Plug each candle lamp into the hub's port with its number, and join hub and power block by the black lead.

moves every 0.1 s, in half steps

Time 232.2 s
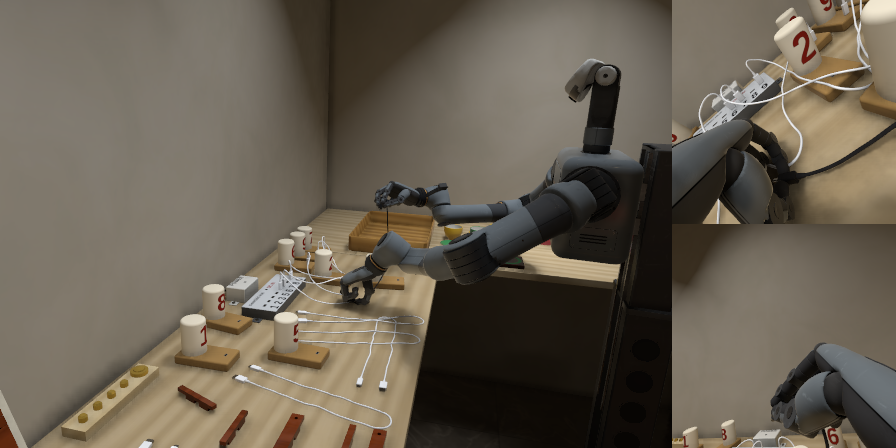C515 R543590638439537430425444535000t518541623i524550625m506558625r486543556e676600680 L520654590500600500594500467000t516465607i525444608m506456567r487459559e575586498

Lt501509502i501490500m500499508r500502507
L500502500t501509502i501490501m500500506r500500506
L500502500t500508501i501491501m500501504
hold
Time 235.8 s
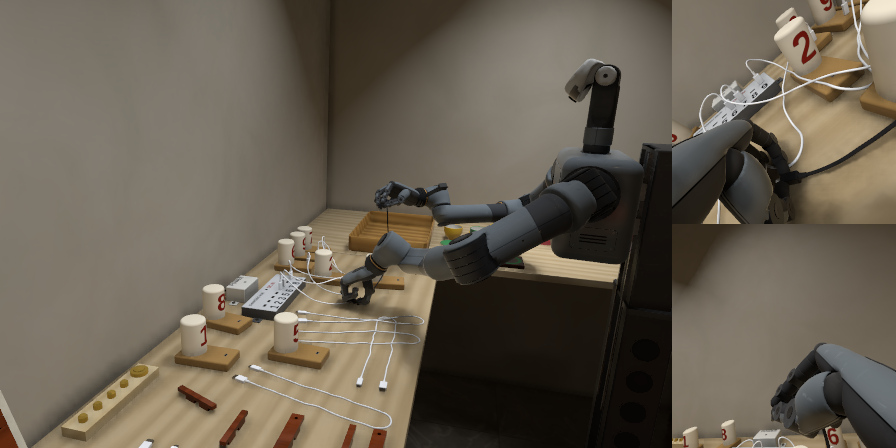C515 R543590638439537430425444535000t518541623i524550625m506558625r486543556e676600680 L520654589500600500594500467000t516465607i525446609m506456566r487459558e575586498

L502484500m500500497r500499498
L500466500
L498446500
L500428500
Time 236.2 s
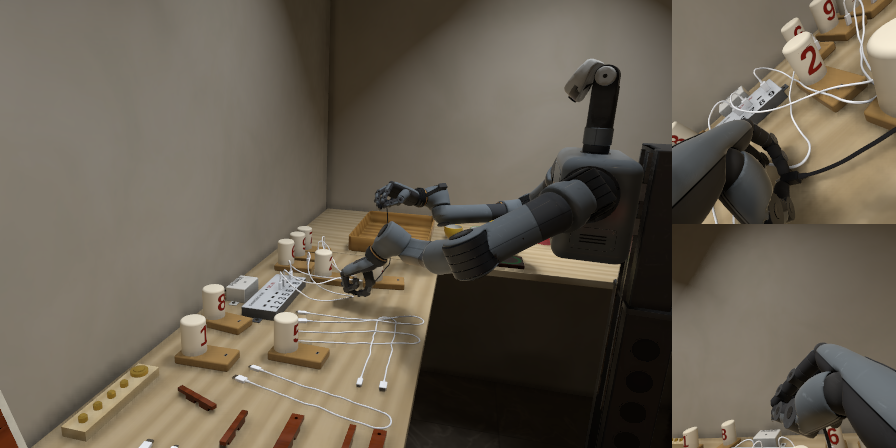C515 R543590638439537430425444535000t518541623i524550625m506558625r486543556e676600680 L520646589501600500594499467000t516465607i525446609m506456564r487458557e574584496

L500412500
L500404500e487454489
L500404500e488452490
L500412500e490456492
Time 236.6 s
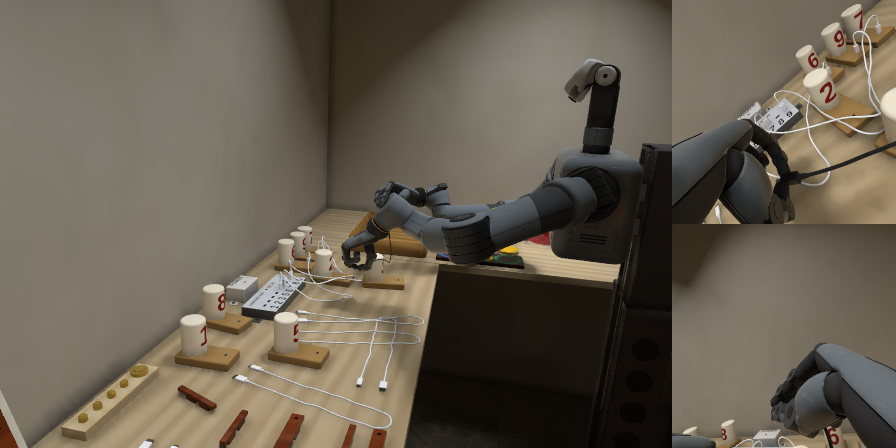C515 R543590638439537430425444535000t518541623i524550625m506558625r486543556e676600680 L520626589500600500594500467000t516465607i525446609m506456564r487458557e572575494

L500424500
L500446500
hold
L500496500
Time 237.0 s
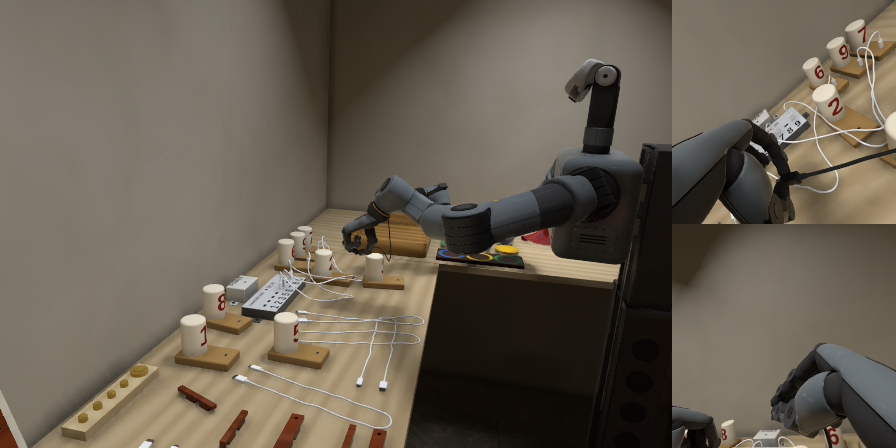C515 R543590638439537430425444535000t518541623i524550625m506558625r486543556e676600680 L520617589501600500594499467000t516465607i525446609m506456564r487458557e570570493

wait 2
L500500500
hold
B502500503
B509500513
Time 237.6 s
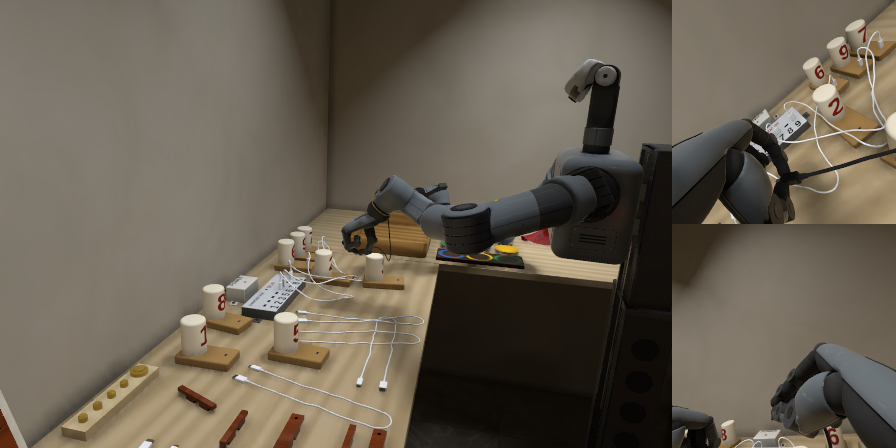C515 R542590638439537429425444535000t518541623i524550625m506558625r486543556e675600680 L520616589501600500594499467000t516465607i525446609m506456564r487458557e570570493

B519501529
R494504499500498500500 L494504499 B529501549
R489504496 L491506496 B537503566
B544504576
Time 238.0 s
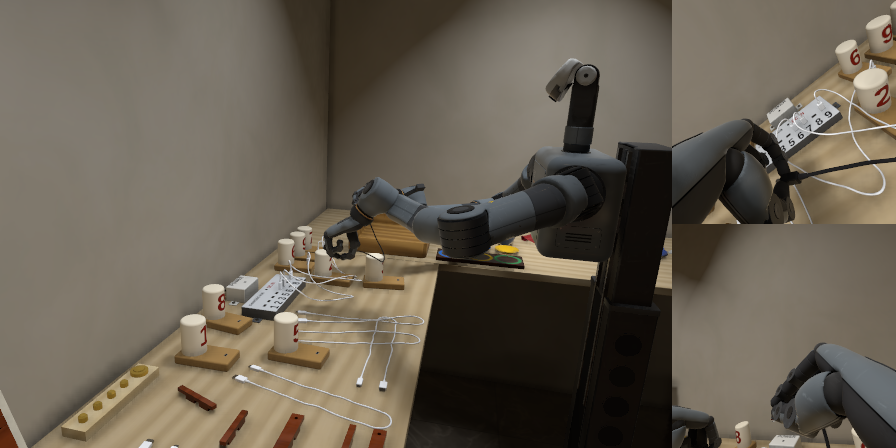C515 R521590625449536422421444525000t518541623i524550625m506558625r486543556e653600682 L505616573501600500598499479000t516465607i525446609m506456564r487458557e567569486

R494500493 B549505582
L499500496 B550505581
B550505580
R502500500 B547505574
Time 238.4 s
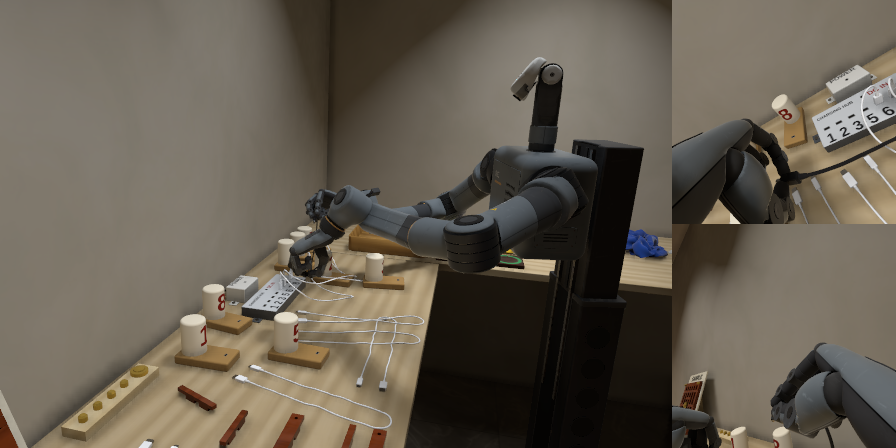C515 R489590593469537412417444506000t518541623i524550625m506558625r486543556e605600679 L486617539501600500600499502000t516465607i525446609m506456564r487458557e567569468

B543505566
B537504554
L504496501 B528503540
R505498505 B518503523
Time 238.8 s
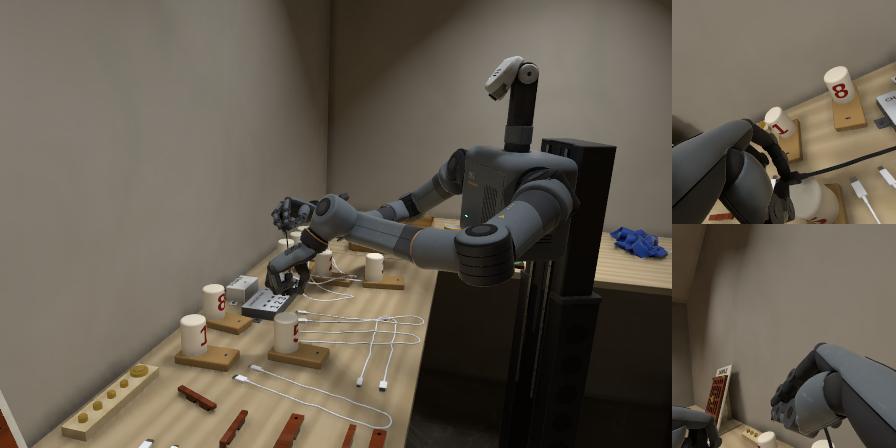C515 R473591567483537409417444493000t518541623i524550625m506558625r486543556e570600670 L477617513501600501598499518000t516465607i525446609m506456564r487458557e569569455

L506494507 B508502509
R506496509 L506494509
hold
R502498502500502500500 L500498502498500500500
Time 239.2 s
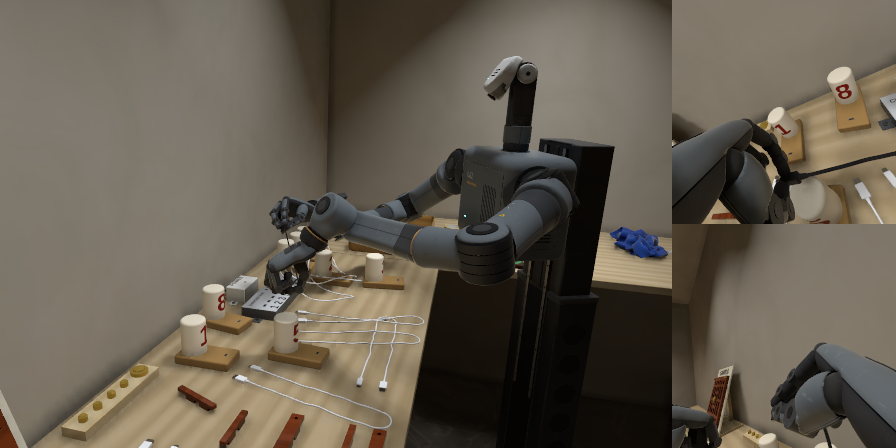C515 R473590568482537409418444493000t518541623i524550625m506558625r486543556e567599669 L477616514500600500598500518000t516465607i525446609m506456564r487458557e568570455

L497502497
R497500497500500500500
hold
hold
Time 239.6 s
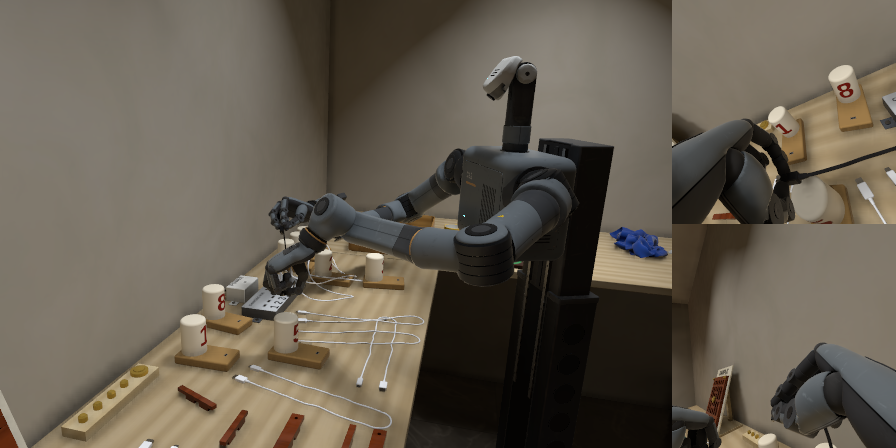C515 R472590567482537409417444493000t518541623i524550625m506558625r486543556e567600669 L477617513501600500598499518000t516465607i525446609m506456564r487458557e568570455

R502500502
hold
B500500500
hold
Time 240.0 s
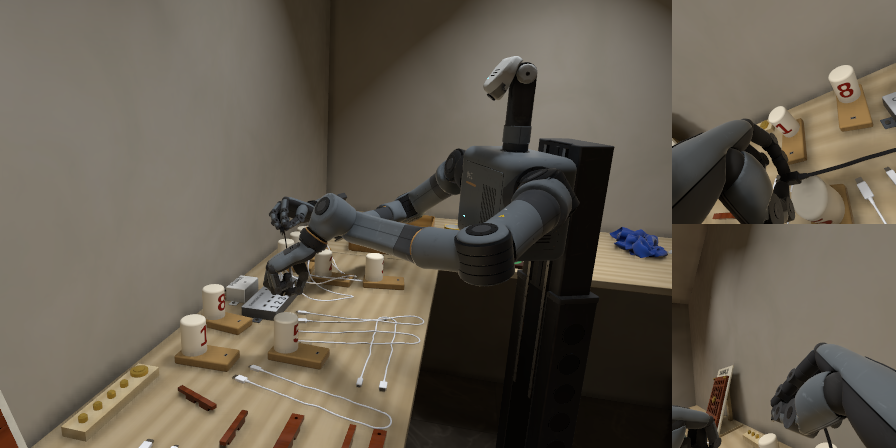C515 R472590567482537409417444493000t518541623i524550625m506558625r486543556e567600668 L477617513501600500598499518000t516465607i525446609m506456564r487458557e568570455

R500498500
hold
hold
hold
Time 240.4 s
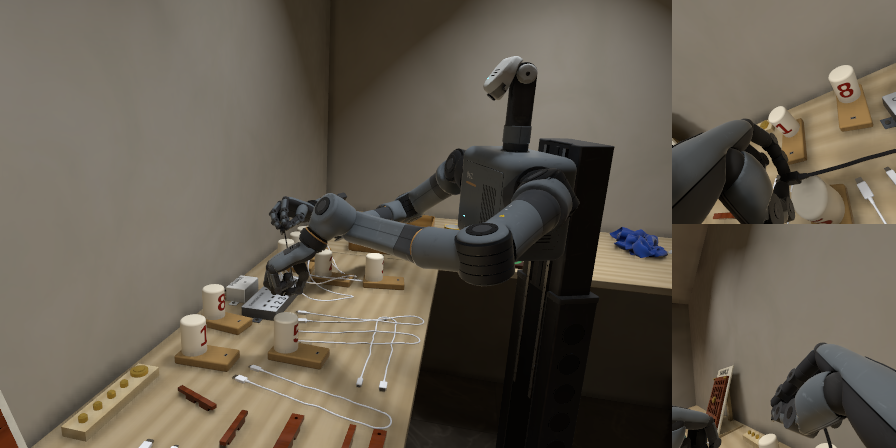C515 R472590567482537409418444493000t518541623i524550625m506558625r486543556e567600668 L477616513501600500598499518000t516465607i525446609m506456564r487458557e568570454

R491516514510502500500 L515496505504498509500
R484534528521502502500 L531492510508496519500
R479542535531504501500 L539490512510494526500
R477544536539504500500 L539490512511494532500
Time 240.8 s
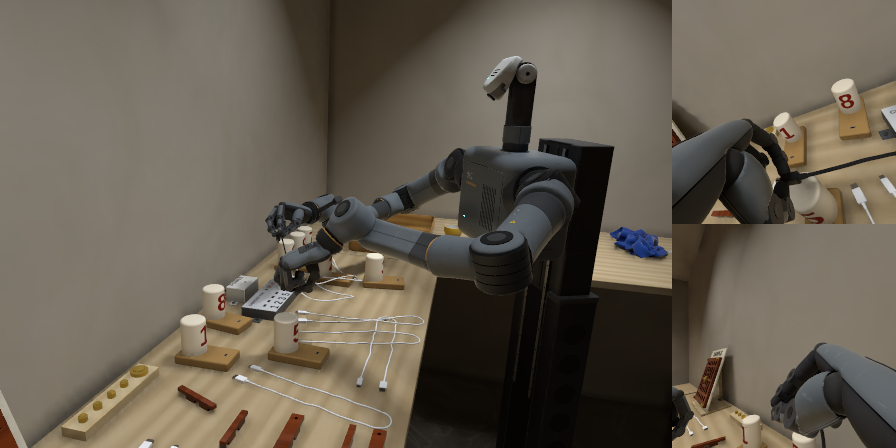C515 R469598573480552417418445485000t518541623i524550625m506558625r486543556e566593672 L483615515485599505597513522000t516465607i525446609m506456564r487458557e574572451

R473544537547506500500t502523491 L539492512514492536500
R473546537551508501500 L539492512517492537500
R473546537554508502500t503525489i499486494m500485493 L539494512517492539500
R473546537554506502500t503528486i499485493m500484491 L539494512517490541500e551538491
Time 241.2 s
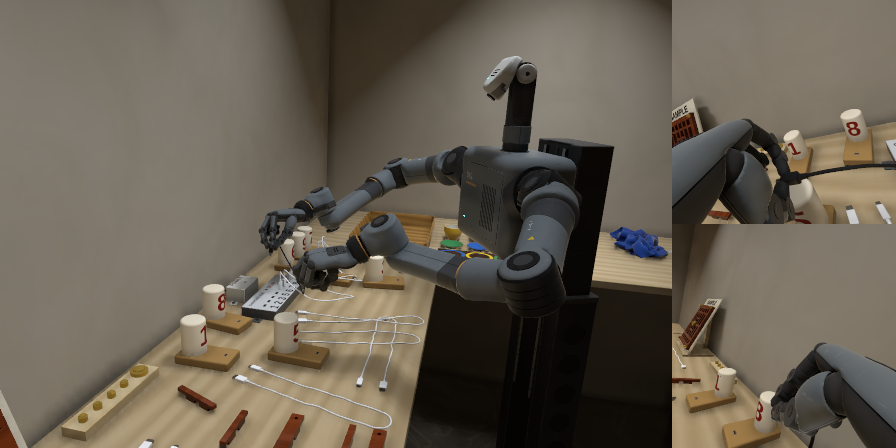C515 R463609581477579443417453470000t518541623i524550625m506558626r486543556e558572677 L490613518457589514588537530000t516465607i525446609m506456564r487458557e586579446

R474546539553508500500t504529485i499484492m500483491 L538494512518490543500
R474550539551508501500 L538496512518492543500
R478552531545506500500 L538496512517492541500
R481556527539504500500 L538496512515492540500
